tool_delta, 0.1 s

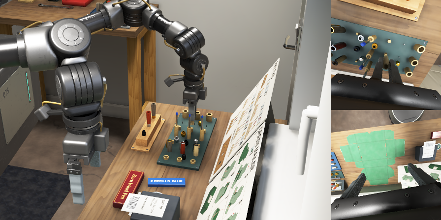R -150 640 836, 0 100 0, 14 0 99, 110. L 100 947 1599, 0 100 -1, 26 0 96, 15. Base. Camera 1022, 0 50 87, 100 -1 0

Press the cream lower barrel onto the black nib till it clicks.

R500500500 L506495448500500500485 B500500500
